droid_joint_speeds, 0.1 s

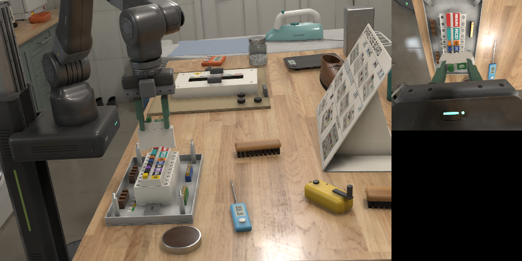R joints 47 44 62 0 74 -142, 421 -478 1038, 0 0 -100, 100 9 0, 44. Torso joints 481. Base. Camera 652 -1546 1460, -12 92 -38, 99 9 -10

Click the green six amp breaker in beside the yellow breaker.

[0.27, 0.47, -0.79, 0.04, 0.40, -0.05, 0.69, 0.000, 0.000, 0.000, 0.00]
